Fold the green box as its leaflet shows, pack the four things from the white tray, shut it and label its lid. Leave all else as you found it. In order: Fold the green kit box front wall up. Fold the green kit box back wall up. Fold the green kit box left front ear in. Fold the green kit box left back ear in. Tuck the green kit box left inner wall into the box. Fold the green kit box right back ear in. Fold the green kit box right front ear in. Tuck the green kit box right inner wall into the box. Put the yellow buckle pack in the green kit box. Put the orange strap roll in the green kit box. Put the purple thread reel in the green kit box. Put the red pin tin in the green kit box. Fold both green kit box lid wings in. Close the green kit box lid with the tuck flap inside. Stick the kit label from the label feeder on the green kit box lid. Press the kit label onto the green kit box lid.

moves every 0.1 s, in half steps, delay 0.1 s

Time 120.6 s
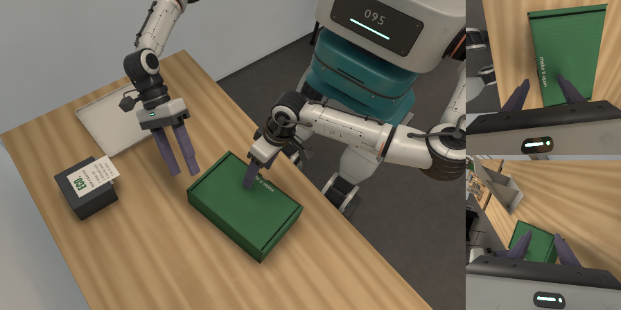C558 R477696365534570438429563532079e475646479 L522716370483598496436486425075e600639340

R511454597 L465462451498500507470
R527456592 L457472440498500507500e497486500
R536458583e506486551 L454472439496500508462e495486504
R526472551e510490550 L455472441494502509500e494488505
R512494519e505494519 L457472440494502509486
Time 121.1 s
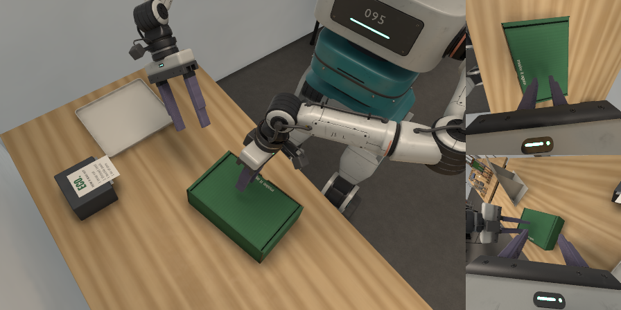C558 R483685387534571438429563532080e478641502 L511707356476597493436479426030e599636341

L456472438496500508500
L457474440496500508485
L458474444494500509500
L461476449494500509500
L475484467
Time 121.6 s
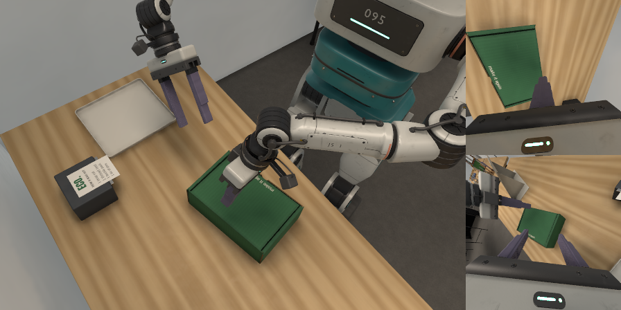C558 R483686388535570438429563532080e478641502 L500700340469595490438472427000e596634344

R500500500 L488492484
hold
hold
hold
hold
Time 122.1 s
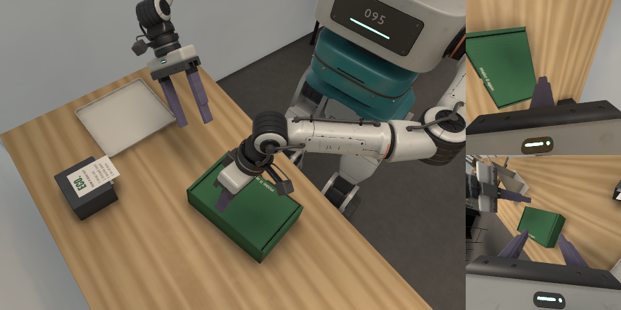C558 R483686388535570438429563532080e478641502 L498699338469594489438471427000e595634345

R497500500500502497500
R485502494501510494500
R466508485502524486500
R441516479503542478500e500516497
R420524478503558468500e502526499
R401532479503568460500e502532496
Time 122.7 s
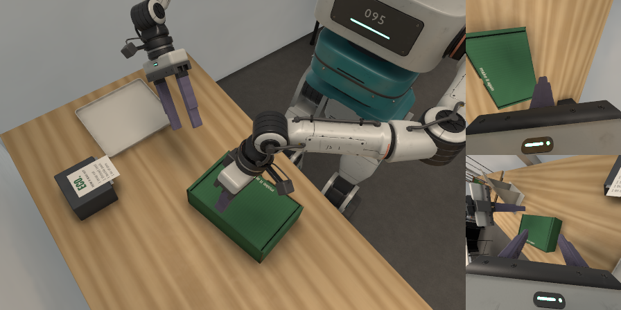C558 R474688384529567432448571548080e478644502 L498699338469594489438471427000e595635345

R389538486502574456500e503530498
R384544496501578454500e504532499
R386548509499574456500e506528505
R398546517497566460500e506526505
R415538520496556468500e506522505
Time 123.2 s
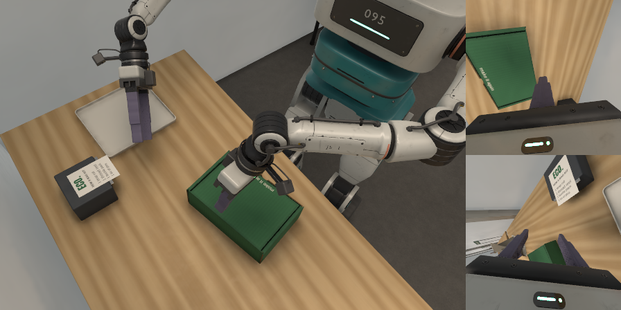C558 R442700384502560420526577559080e479652501 L498699338469594489438471427000e595635345

R441530518496540478500e504518502
R467518513499522488500
R486508505499508496500
R497500500500502500500
hold
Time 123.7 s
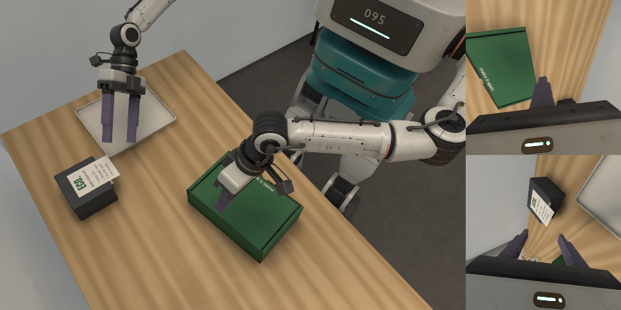C558 R433705386494559420545574551080e480655502 L498699338469594489438471427000e595634345

R500500500
R499506498497500502481
R495522494482500513500
R493538490467498525462
R490546490460498530500
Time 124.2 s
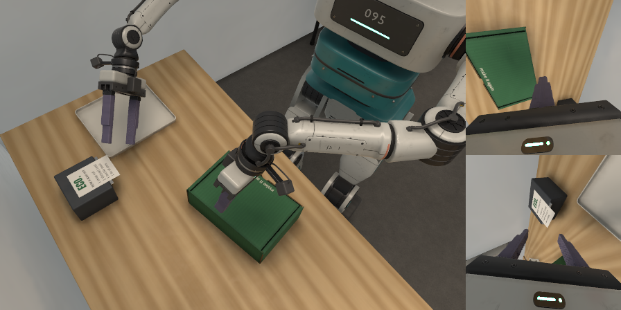C558 R433708385490551415540581544080e482661504 L498699338469594489438471427000e595634345

R486546491460500530460
R484546492460502530460
R485544496465502529476
R483528491479502519500e546574445
R480506480e515530451
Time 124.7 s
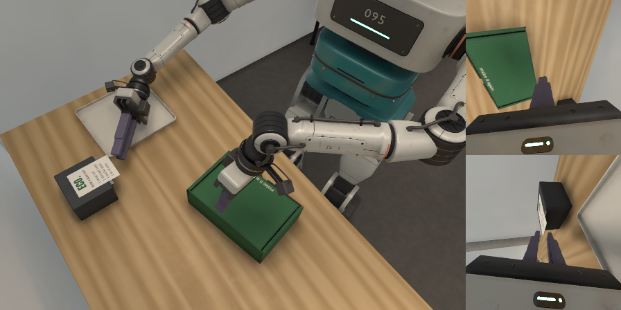C558 R429720383481516403516598513020e497690494 L498699338469594489438471427000e595634345

R478496474 L500500500
R479498476500500500480
R488500487
hold
hold
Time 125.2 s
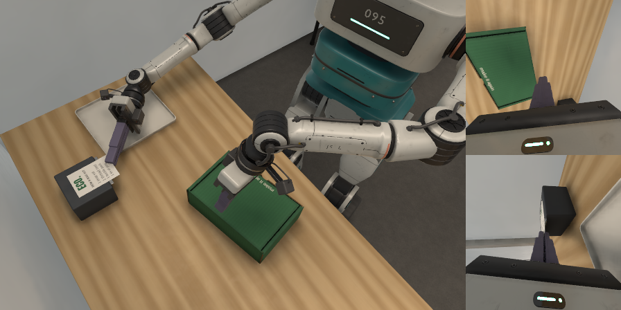C558 R425718379482513403514598510000e496690487 L499698338468594489438471427000e595634345

hold
hold
R509478508503498498500
R523446520503494498500
R542428526502492499500
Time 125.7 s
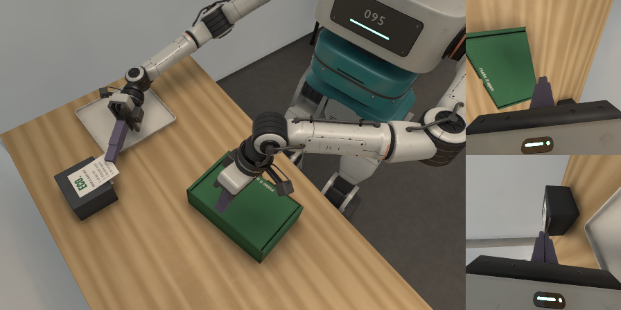C558 R427713380483514402515598511000e495688493 L498699338469594489438471427000e595635345

R553430520500492500500
R567450502500492500500e499472561
R577468489500494500500
R585482480500494500500
R587490476
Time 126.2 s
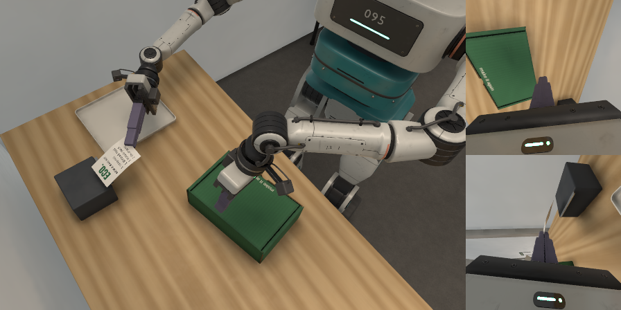C558 R446701380489515402514598513000e495682508 L498699338469594489438471427000e595635345

R586496477500496500500
R586500477500494500500
R586502477
R587502476498496501500
R588502481499496498500
